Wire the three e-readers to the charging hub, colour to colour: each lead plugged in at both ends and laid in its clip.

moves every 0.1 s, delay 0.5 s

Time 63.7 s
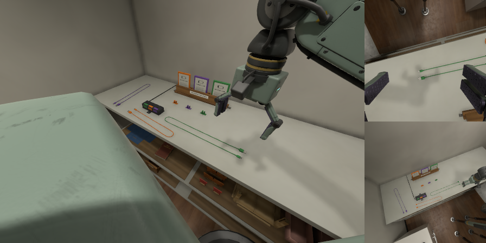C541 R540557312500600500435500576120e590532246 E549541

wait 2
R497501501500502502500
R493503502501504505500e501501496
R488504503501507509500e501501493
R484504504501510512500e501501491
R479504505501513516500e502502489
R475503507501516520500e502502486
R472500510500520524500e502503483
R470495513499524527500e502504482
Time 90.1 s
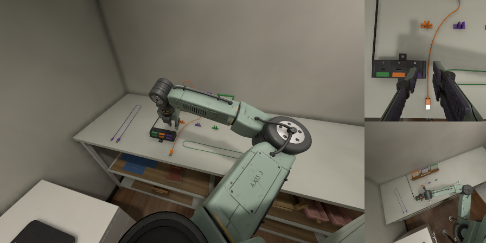C541 R489607362508595530597499475028e562560301 E480541

hold
hold
R500512500
R500522499499499500500e501509500
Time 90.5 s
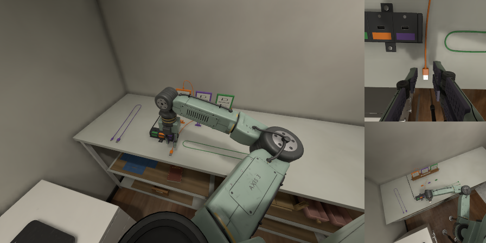C541 R487619347500600501597500476028e564570301 E480541

R500526499e502509499
R500522500500500500500e502510499
R500515500e502510499
R500508500500500500472e500505500
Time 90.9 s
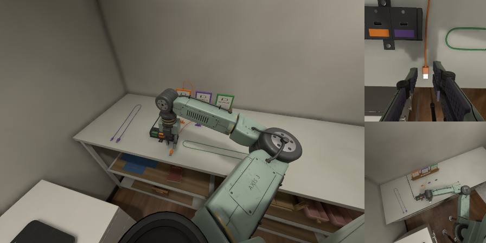C541 R487620347500600500597500476028e564571301 E480541

R500504500
hold
R500503500
hold
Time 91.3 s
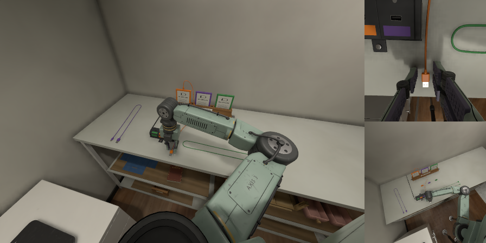C541 R487630347500600499597500476028e565575301 E480541

hold
hold
hold
R499489501506500498500
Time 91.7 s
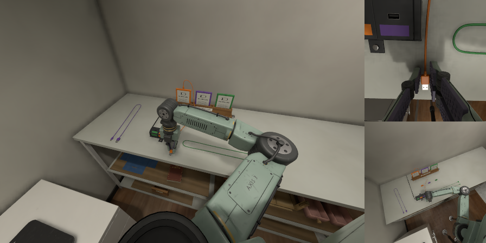C541 R487630347500600499597500476016e565575301 E480541

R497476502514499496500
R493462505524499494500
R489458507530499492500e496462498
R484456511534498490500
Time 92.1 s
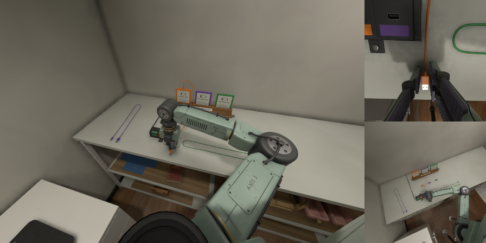C541 R487630347500600499597500476015e565576301 E480541

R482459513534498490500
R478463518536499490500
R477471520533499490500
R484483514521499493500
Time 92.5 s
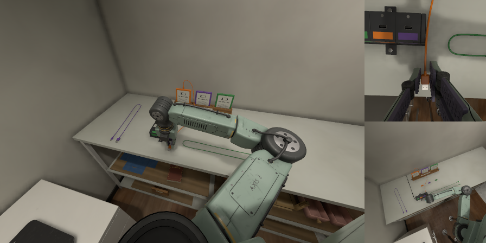C541 R485619348506597523597499477016e565570300 E480541

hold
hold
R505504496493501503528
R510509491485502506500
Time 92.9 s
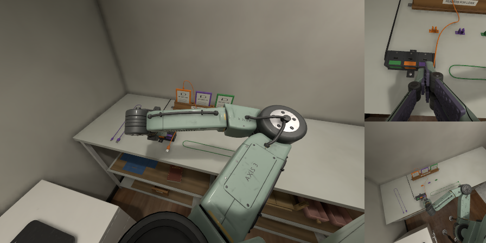C541 R477604354518572567597496478000e558554304 E480541

R515517488476504509500
R516523487471505511500
R512527489469505512500
R508528491471505510500
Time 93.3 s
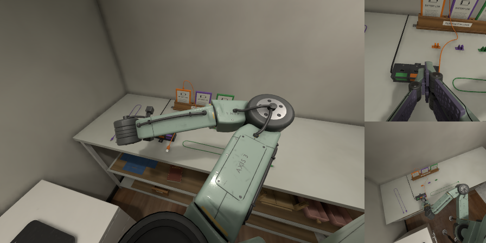C541 R475601356521564574597494478000e551549308 E480541

R505525495478504507500
R502521497486502504500
R501512498493501502500
R500504499
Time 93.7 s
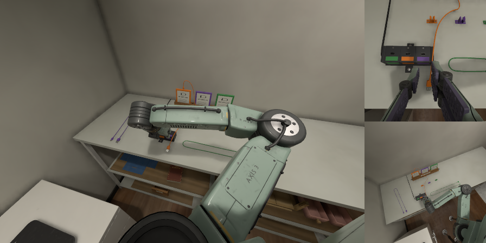C541 R480609351514587547596499473026e559557304 E480541

hold
hold
hold
hold
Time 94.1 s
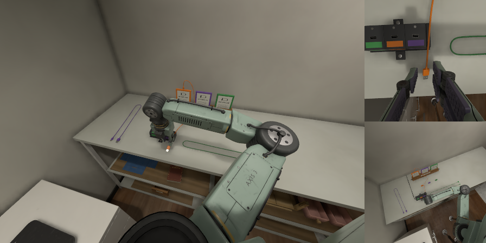C541 R482618349507598521595500469028e562567304 E480541

R500499500
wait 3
R501502499505500503496e509501490
R503505497510499507500
R505507495515499510500
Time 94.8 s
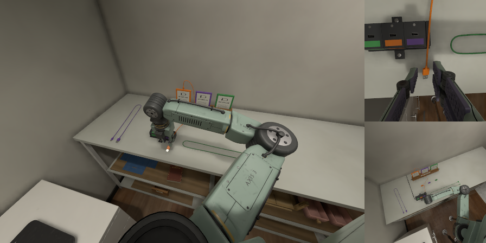C541 R482619349507598520595500469028e562568304 E480541

R505508495517499512500
R504510497517499512500
R503512499513499509500
R500513503508500506500
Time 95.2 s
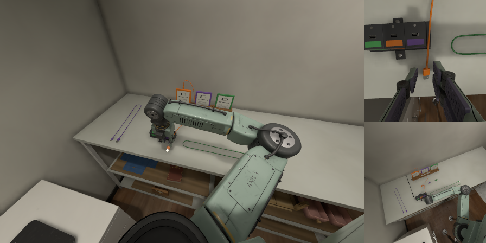C541 R483619349504597524595504469027e563568302 E480541

R499512505503500502500
R499509505
R499506503500500500476
R499503502
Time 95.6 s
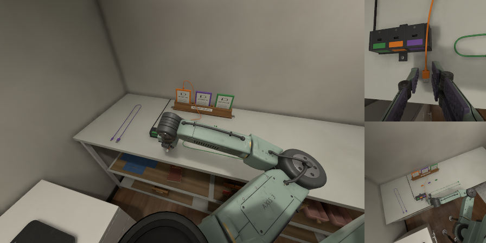C541 R484623348489588545593525474024e573578288 E480541

hold
hold
hold
hold
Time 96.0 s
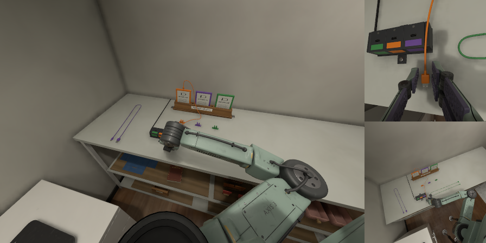C541 R484627349486586549592529475024e575585284 E480541

hold
R499484501
R497466501
R493446503
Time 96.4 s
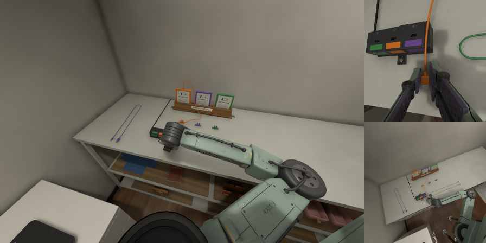C541 R484627350486586550592530475015e575585284 E480541

R489435505501500499500e488456518
R485431508510500494500
R482432511521501488500
R478446520528501484500
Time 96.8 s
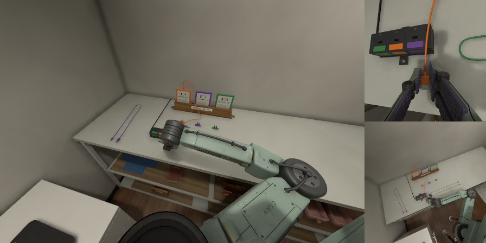C541 R484623350486586550592530475015e575584285 E480541

R475464529531502481500
R482504531531503481500
R490538527530503480500e456496541
R497557520527504481500e456518547
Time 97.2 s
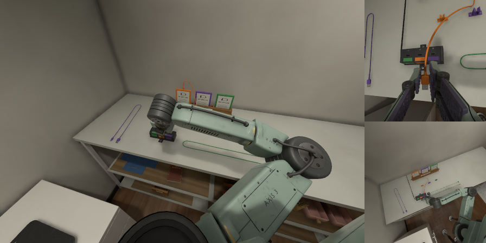C541 R479597352491582557594526477015e571568291 E480541

R500559515525505482500e447526549
R501551510521504485500e448520540
R501538506513503489500e460516527
R502524503506502494500e476512514
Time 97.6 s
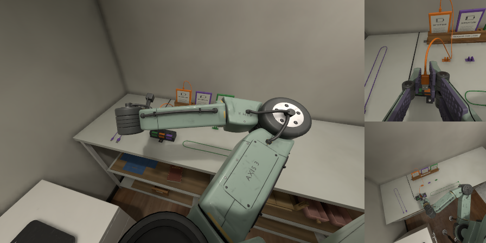C541 R471590363512551585598509481015e556548303 E480541

R501510501502501498500
hold
hold
hold
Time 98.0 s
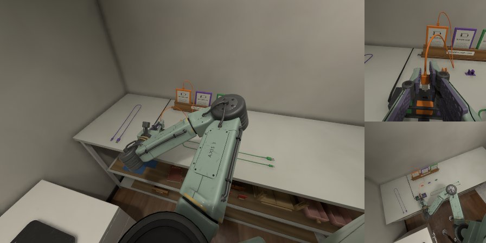C541 R471611369525517595597493476015e536556321 E480541

hold
R501504499
R501507499500501500500
R501507499
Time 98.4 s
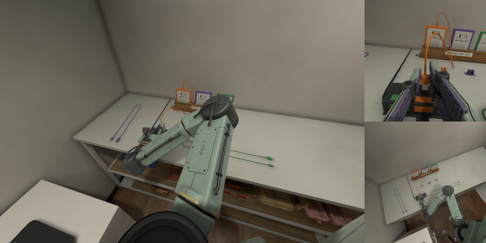C541 R471614370527513596596491474015e530558325 E480541

R500505500
R500503500
R500503500
R500502501
hold
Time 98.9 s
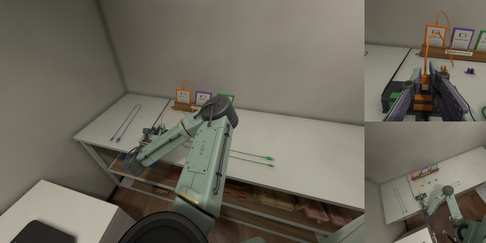C541 R471615369527513596596491474015e530559325 E480541

R499502502
R499503502500500500500
R499503502502500501500
R499504501503500502500e495501503
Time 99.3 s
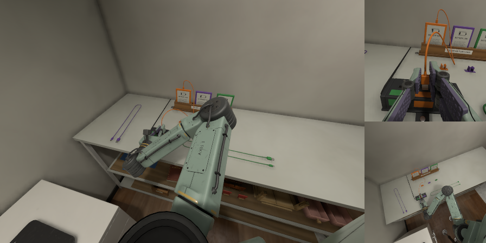C541 R471617369527513595596491474015e529561326 E480541

R499506499504500502500e479485505
R500503498506500503500e461468505
R500503498507500503500e453464504
R501504498505500504500e457472501
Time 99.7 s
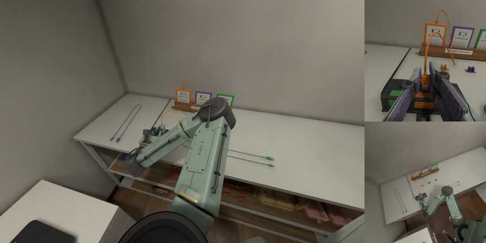C541 R471617370528512595596491473015e529561326 E480541

R501507499e476489501
R501510500499500502500e495503502
R500513501495500501500e509509502
R500516502493500501500e512509501
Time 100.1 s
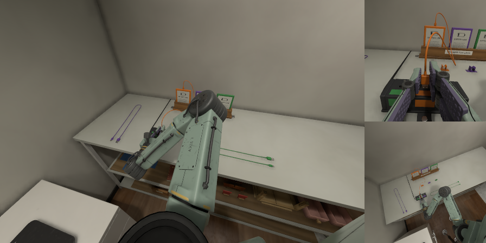C541 R471619369527505596596496473015e521556328 E480541

hold
hold
R501513501495500502500
hold
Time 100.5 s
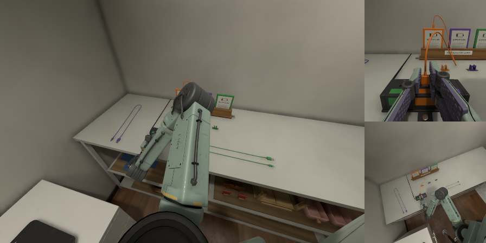C541 R472621369527502596596500473015e510550329 E480541

hold
R500507500498500500500e493496500
R500502499501500499513e483490499
R500501499501500499500e486491499
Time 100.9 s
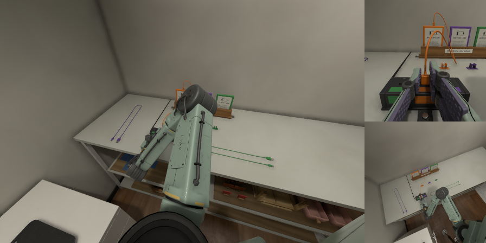C541 R472621370527504596596499473015e512552330 E480541

R500499500
hold
R500498499499500501494
R498491494498500502500e510494497
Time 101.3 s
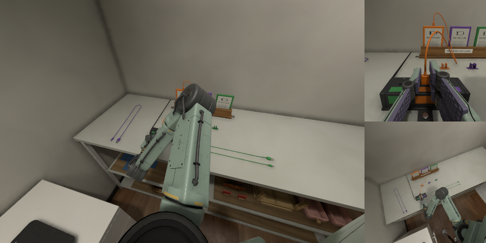C541 R472621369527503596596499473015e511551329 E480541

R497480488495500504500e519487491
R498469486487501510500e535468477
R498462487480502515500e548454463
R499457489477503518500e559459454
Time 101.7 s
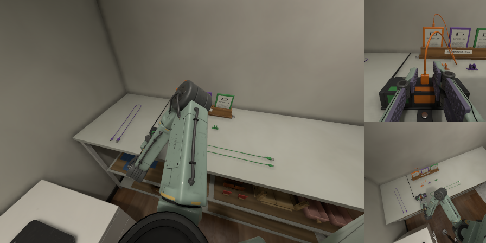C541 R472621369527502596596499473028e507549329 E480541

R501458491477504518500e560475454
R504459494477505517500e558490458
R510455499474506518500e558515469
R517455506472508520500e553540485
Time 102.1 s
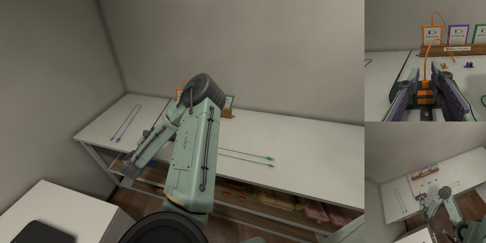C541 R471614365527513595596504472022e515542324 E480541

R528466519470510521500e540546495
R535484530469511519500e522535501
R538500537468512517500e508527508
R537512537468513515500e495517514
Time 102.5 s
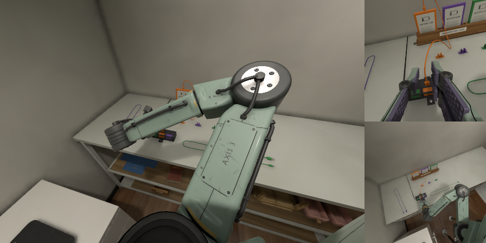C541 R471594361524553581591517461022e538530306 E480541

R535521538469514512500e485515521
R535525539470514511500e478516527
R533531539480509507500
R534536541491504502500
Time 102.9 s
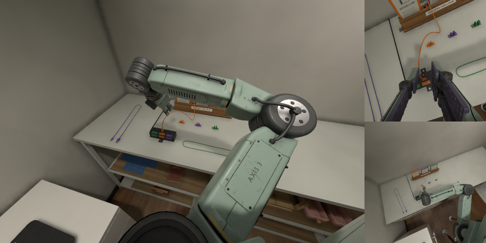C541 R483583369513587547578520440022e555545302 E480541

R534540541
R530539537e491519511
R522535528e494516507
R514526517e497511504
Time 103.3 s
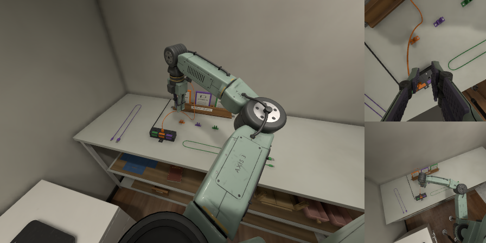C541 R498591385500600504562503422022e550552310 E480541

R506514508
R502505503
R500501501
hold
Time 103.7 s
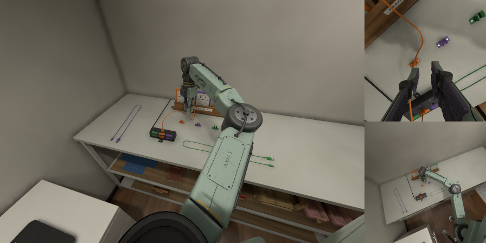C541 R509604399499600499561499421022e544561318 E480541

R500500500500502501500
R499503501499508503500
R499507503498515506500
R499510504496523510500
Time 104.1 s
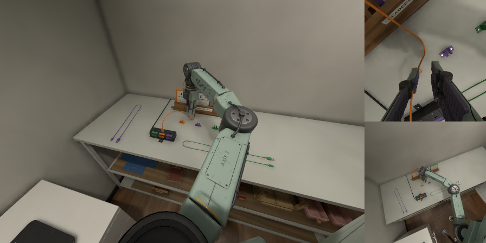C541 R513611403500600500561500421022e543565319 E480541

R498512505495528512500
R498514504495528512500e503513500
R497515504496525510500
R497516503498516506500
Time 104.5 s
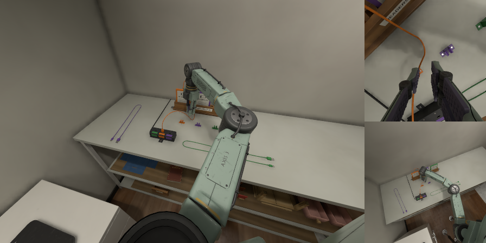C541 R513612404497600499555501417022e543565320 E480541

R496517501499507503500
R497513500
R499508500500500500478
R499504500
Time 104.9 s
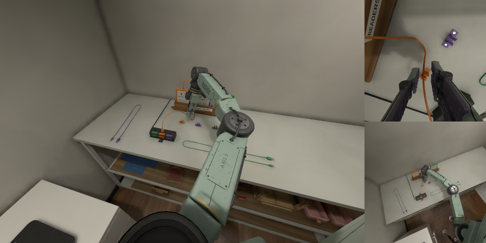C541 R512617405480598497521501402022e543571320 E480541

hold
hold
hold
hold
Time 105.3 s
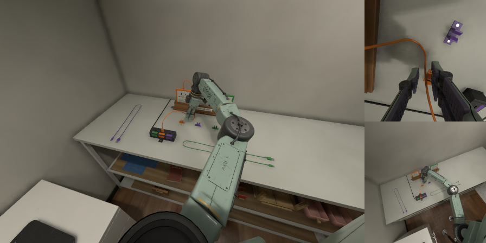C541 R511623406476597497510500401022e544575320 E480541

hold
R499492499503490498500
R498484497506479496500
R493476492507467494500e500483498
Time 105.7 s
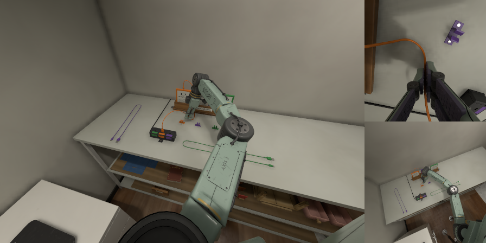C541 R511624406476597497510500401002e544576320 E480541

R488475486507461493500e501481498
R482477481507457492500e503483496
R480482478506455492500e504486495
R479490477504456492500
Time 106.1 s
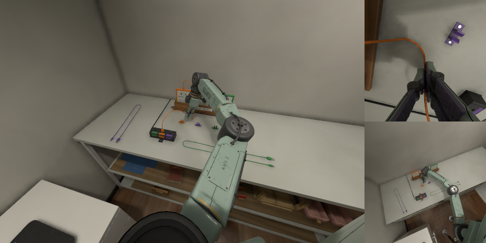C541 R510622405478598498520503402002e545575320 E480541

R480498478502461492500
R484505483501471495500
R490509489501483497500
R496508495500493499500
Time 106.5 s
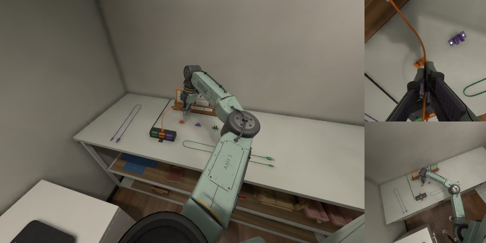C541 R506613401488599499563507422002e546568318 E480541

hold
hold
hold
R502503503500497500500
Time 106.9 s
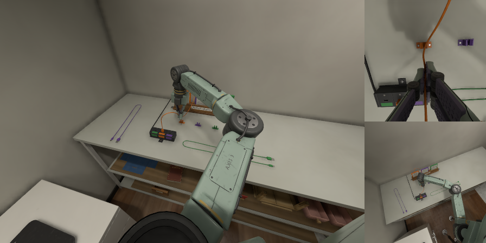C541 R498612392499600500595501470002e547566317 E480541

R505506505500493500500e500500500
R507509507500490500500
R508511508500489500500
R506514506500492500500
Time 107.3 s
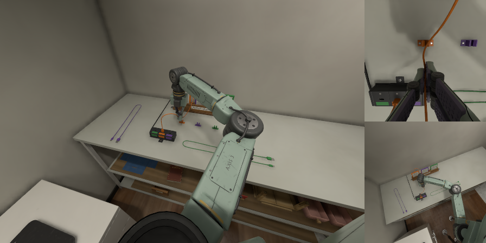C541 R497613391500600500596500473002e547567317 E480541

R503516503500496500500
R501517501
R500518500501499500500
R500518500
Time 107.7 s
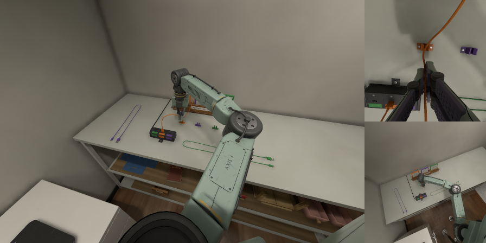C541 R499616393500600500599500483002e547568317 E480541

R500517500500500500500e501506500
R500515500
R500512500
R500507500
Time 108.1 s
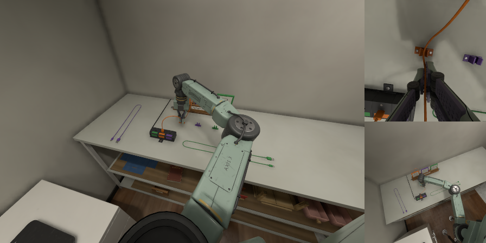C541 R500622394500600500599500489002e547572318 E480541

R499502500500502500500
R495500500500510500500
R492500500500517500500
R494500501500513500500
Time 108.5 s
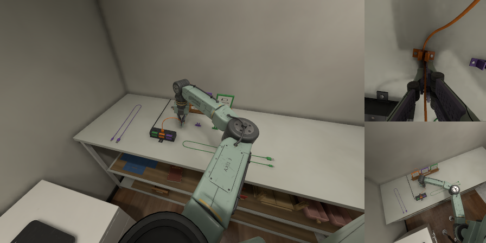C541 R500630394500600500599500489002e547575318 E480541

R498500500500506500526
R500500500
hold
hold
